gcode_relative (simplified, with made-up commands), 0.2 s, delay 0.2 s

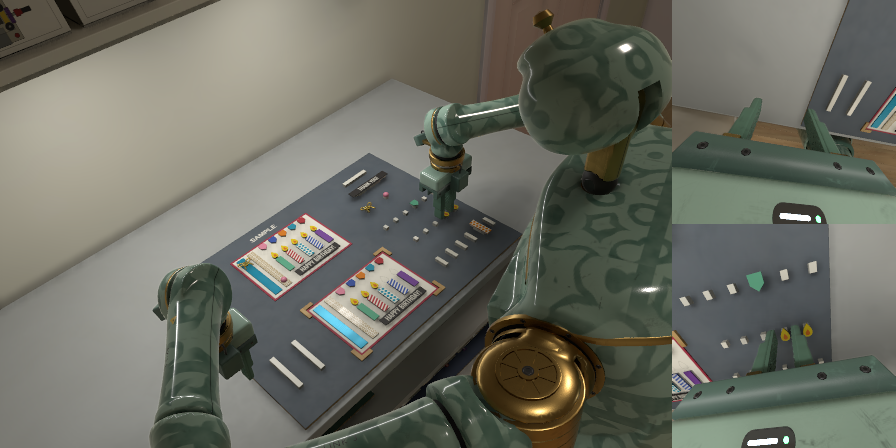R 398 -322 31, 0 0 -100, -27 -96 0, 21. L 494 270 109, 0 0 -100, -26 -96 0, 60. Base. Camera 35 591 893, 43 -60 -67, -85 -51 -8

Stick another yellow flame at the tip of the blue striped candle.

T1 G91 G1 X-0.5 Y0.4 Z-0.8
